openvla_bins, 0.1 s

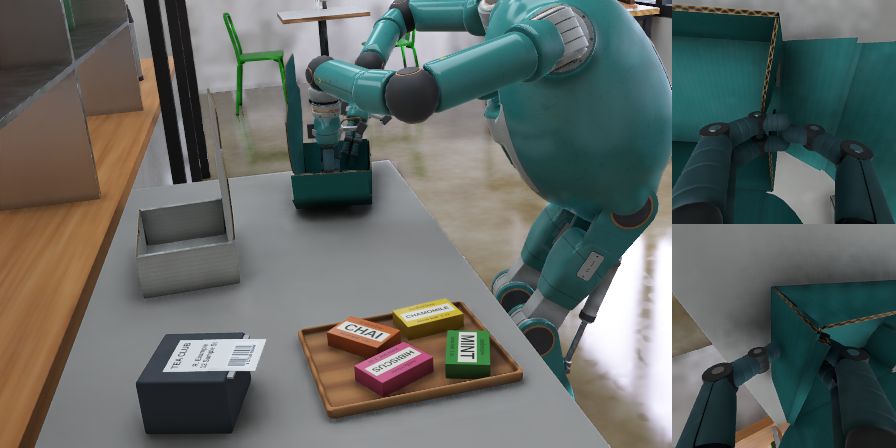R 29 -163 1875, -23 97 -3, 6 -1 -100, 12, tips 0 -11 141, 12 19 147, -12 18 147. L -11 -89 1632, 6 93 37, -2 38 -93, 0, tips 0 7 128, 12 -2 129, -12 -1 127. Base. Camera 550, -8 -93 -35

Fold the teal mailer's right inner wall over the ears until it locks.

128 128 128 120 126 127 0 128 128 128 128 128 128 128 128 128 128 128 128 128 128 128 0 128 128 128 128 128 128 128 128 128 128 128 128
